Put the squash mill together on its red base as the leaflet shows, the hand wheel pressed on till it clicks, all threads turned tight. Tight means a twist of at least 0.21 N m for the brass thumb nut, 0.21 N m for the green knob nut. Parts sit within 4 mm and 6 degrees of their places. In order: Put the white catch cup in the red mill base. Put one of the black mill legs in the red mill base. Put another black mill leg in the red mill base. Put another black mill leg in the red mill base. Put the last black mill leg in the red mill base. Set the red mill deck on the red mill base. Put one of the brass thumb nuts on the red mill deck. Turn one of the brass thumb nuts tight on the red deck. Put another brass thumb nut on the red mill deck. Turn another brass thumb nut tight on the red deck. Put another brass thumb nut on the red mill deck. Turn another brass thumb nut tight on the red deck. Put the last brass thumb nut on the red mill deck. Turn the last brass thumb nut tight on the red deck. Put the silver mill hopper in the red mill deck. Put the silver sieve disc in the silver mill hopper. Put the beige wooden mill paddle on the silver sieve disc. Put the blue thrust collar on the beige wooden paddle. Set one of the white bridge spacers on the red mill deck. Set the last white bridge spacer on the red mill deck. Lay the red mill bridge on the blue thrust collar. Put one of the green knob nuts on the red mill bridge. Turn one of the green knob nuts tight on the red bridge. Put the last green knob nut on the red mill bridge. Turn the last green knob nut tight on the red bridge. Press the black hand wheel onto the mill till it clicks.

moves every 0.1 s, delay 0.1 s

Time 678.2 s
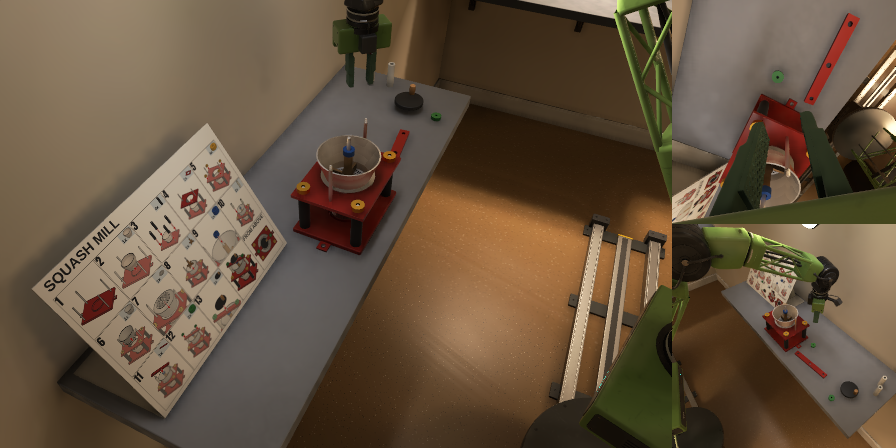C546 R517655517500600499595500531033e598549450

R507508552501501500500
R507511551
R507512550
R506513550
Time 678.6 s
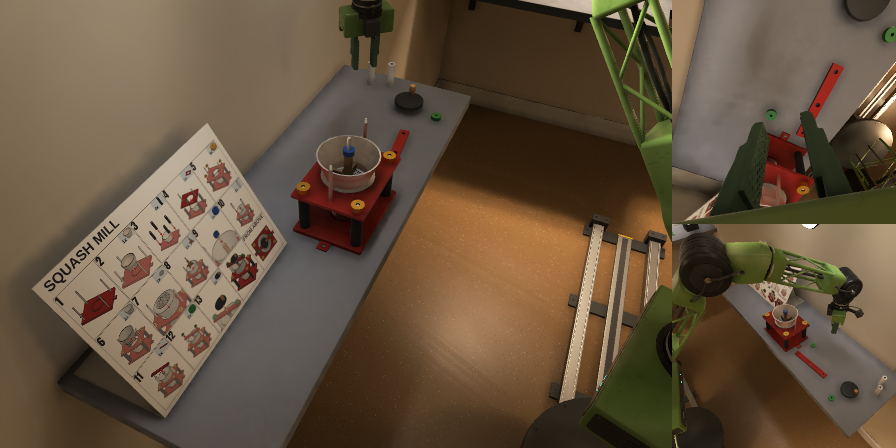C546 R520659540501600499595500530033e596558465

R506516550
R507518549
R507520549501501501500
R506521548
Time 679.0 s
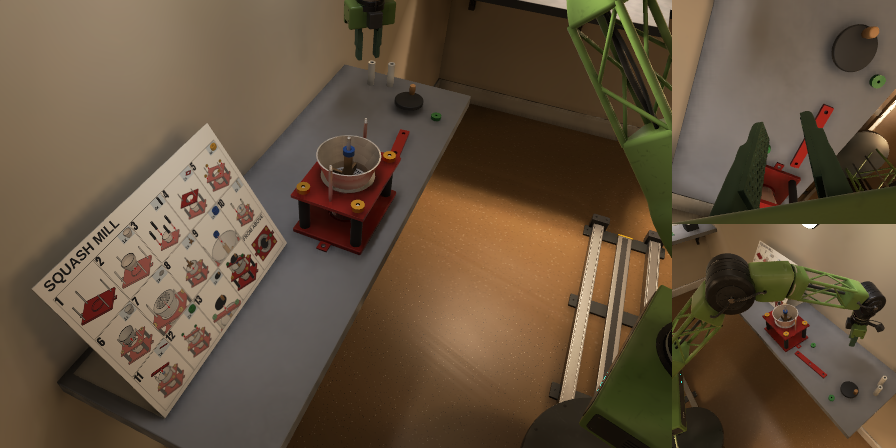C546 R523666562500600499595500530033e594571480

R506521548
R506522548
R506522548
R506521547
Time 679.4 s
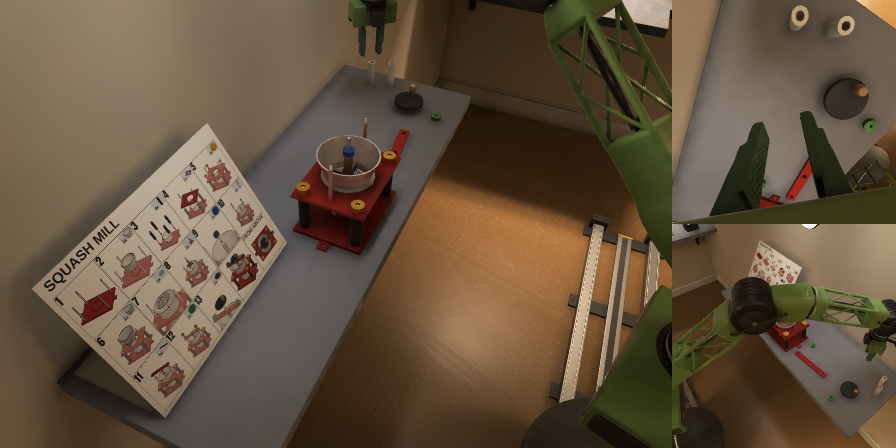C546 R526675583500600499596500530033e593587495

R506520545500501500500
R506517537
R503512525
R502506514
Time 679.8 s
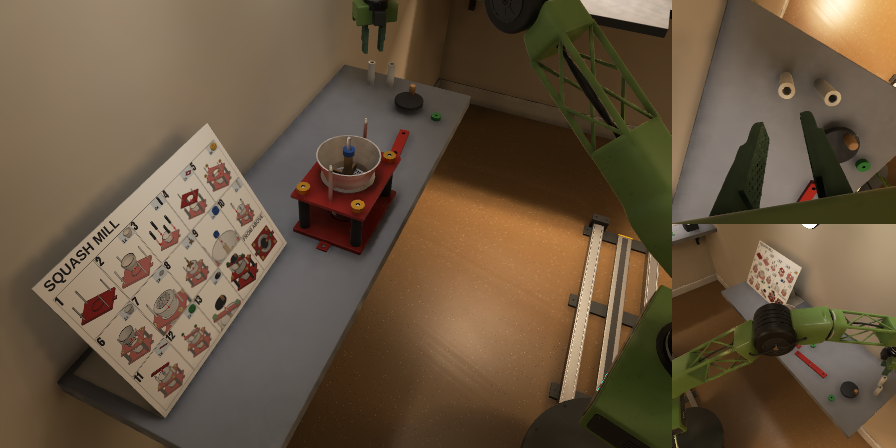C546 R529683601500600499596500529033e592603507

hold
hold
hold
hold
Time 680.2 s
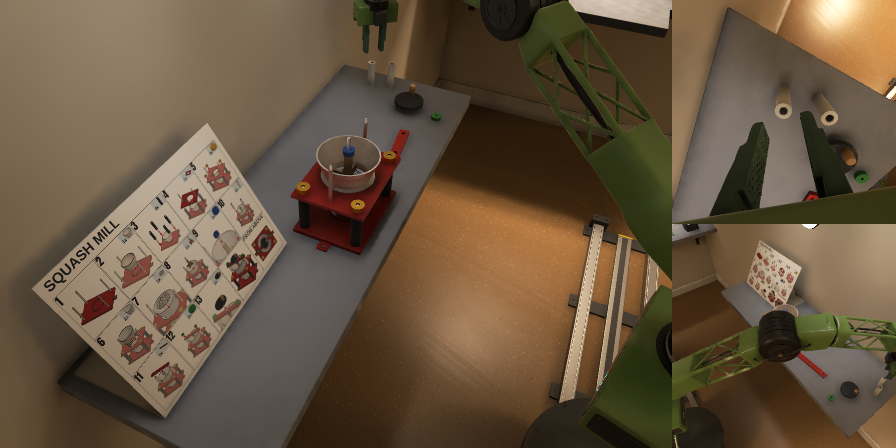C546 R529684603500600499596500529033e592604508

R500507500
R499514500501500500500
R499523500
R500527500
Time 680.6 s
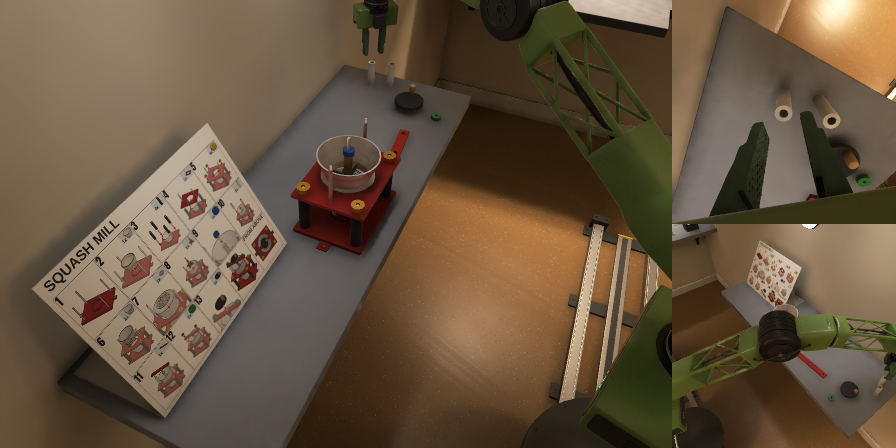C546 R529689603500600500596500529033e591605509

R500528500
R500523500
R500517500
R500511500
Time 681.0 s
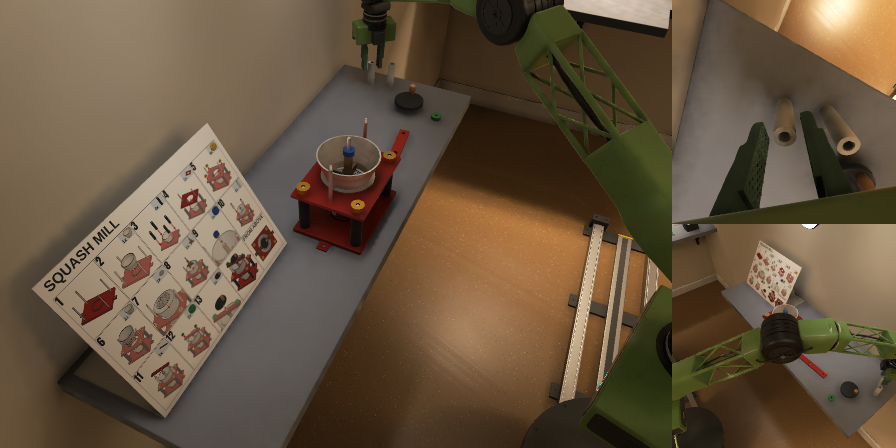C546 R529699603500600500596500529033e591608510

R500506500
R500501500
hold
R500500500500500500467
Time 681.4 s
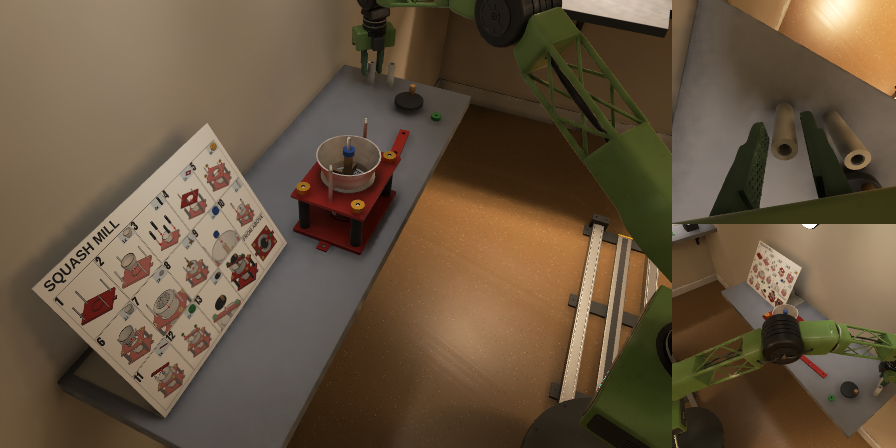C546 R529702603500600500596500529033e590608510

hold
hold
hold
hold
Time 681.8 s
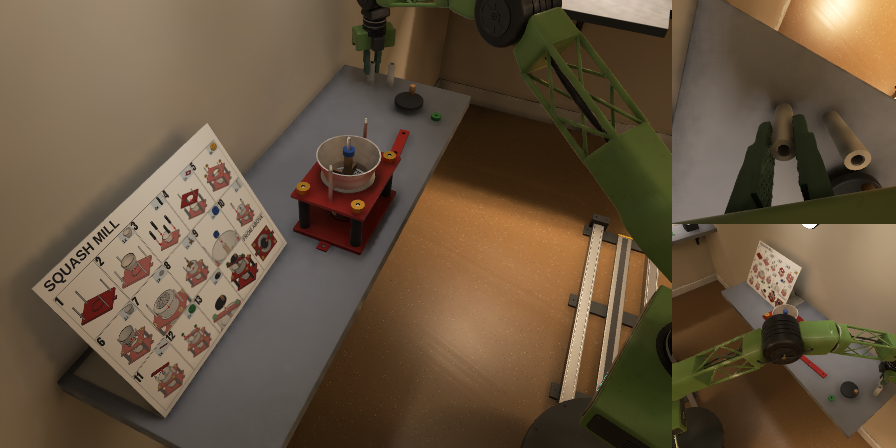C546 R529702603500600500596500529018e590608510

hold
hold
hold
R500489500
R500478497500501500500
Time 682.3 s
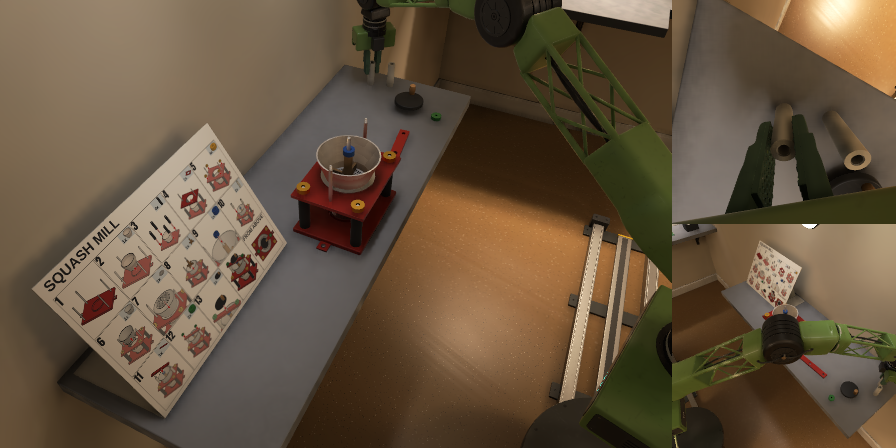C546 R529701603500600500596500529018e591608510

R499467486500503500500
R498463475500504500500
R497461465500505500500
R497464461500507500500
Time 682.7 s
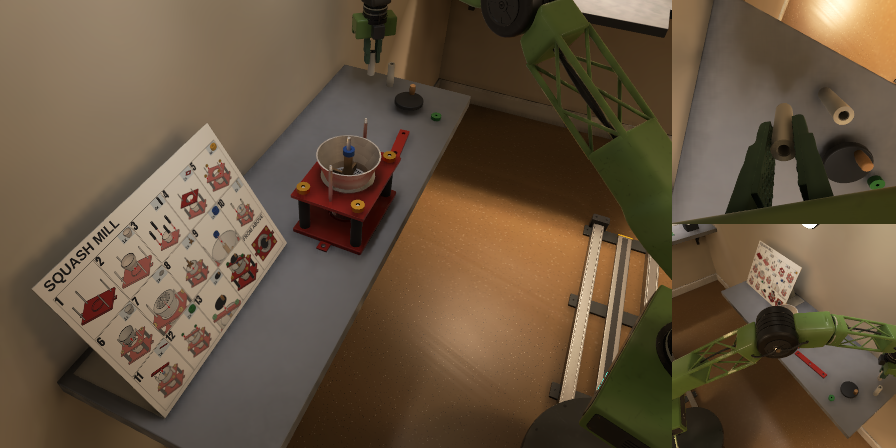C546 R528687596500600501597500524018e592594501

R497466459500507500500
R497465458500507500500
R497466458499507500500
R497468457499507499500
